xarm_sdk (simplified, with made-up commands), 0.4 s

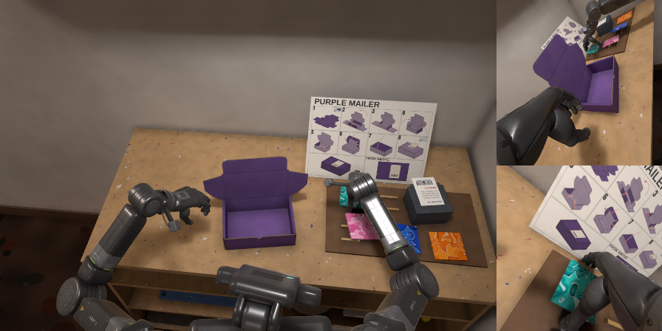R 634 -328 32, 2 0 -100, 97 -23 2, 96, tips 15 -19 119, 21 113 120, 4 114 121, -12 114 117, -29 111 98. L 479 184 173, 6 -7 -100, -60 80 -9, 37, tips 15 -21 125, 21 -72 125, 4 -73 125, -12 -73 122, -28 -75 109. Base. Camera -202 -14 1241, 63 3 -77, -1 -100 -5
right.set_servo_cartesian([634.2, -328.2, 32.0, 178.6, -0.1, 76.7])
right.set_gripper_position(850)
right.move_thumb(15.3, -18.9, 119.1)
right.move_index(20.8, 112.7, 120.3)
right.move_middle(4.3, 113.5, 121.5)
right.move_ring(-12.2, 114.4, 117.2)
right.move_little(-28.6, 111.1, 97.5)
left.set_servo_cartesian([478.5, 183.6, 172.7, -174.9, 0.2, -143.0])
left.set_gripper_position(325)
left.move_thumb(15.1, -20.9, 124.8)
left.move_index(20.8, -72.4, 125.4)
left.move_middle(4.4, -72.7, 125.3)
left.move_ring(-12.5, -73.2, 121.5)
left.move_little(-27.9, -74.9, 109.2)
base.move(0.0, 0.0, 0.0)

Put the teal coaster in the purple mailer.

right.set_servo_cartesian([634.4, -328.2, 27.7, 178.6, -0.1, 76.7])
right.move_thumb(15.3, -13.9, 122.1)
right.move_index(20.8, 106.7, 123.3)
right.move_middle(4.3, 107.6, 124.5)
right.move_ring(-12.2, 109.4, 120.2)
right.move_little(-28.1, 106.6, 101.0)
left.set_servo_cartesian([478.4, 183.5, 172.6, -175.0, 0.2, -143.0])
left.set_gripper_position(323)
left.move_thumb(14.9, -21.1, 124.8)
left.move_middle(4.3, -72.3, 125.4)
left.move_ring(-12.5, -73.1, 121.5)
base.move(0.1, 0.1, 0.0)
